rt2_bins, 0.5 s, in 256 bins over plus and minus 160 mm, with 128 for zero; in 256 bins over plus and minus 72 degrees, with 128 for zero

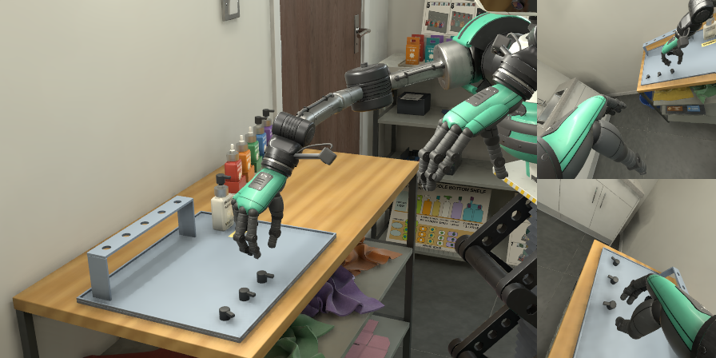R 633 107 70, -1 0 -100, 82 57 -1, 31, tips 15 24 124, 24 70 126, 6 69 125, -10 40 66, -21 39 60. L 370 364 274, 0 0 -100, -100 0 0, 96, tips 15 12 123, 21 -106 124, 4 -106 125, -13 -107 122, -28 -104 102. Base. Camera 797 1288 636, -14 -93 -34, -99 16 -3

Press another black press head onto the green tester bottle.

0 130 138 113 128 128 128 173 128 128 128 128 128 128 128 128 128 128 128 128 128 128 128 128 128 128 128 128 128 0 128 128 128 128 128 128 128 128 128 128 128 128 128 128 128 128 128 128
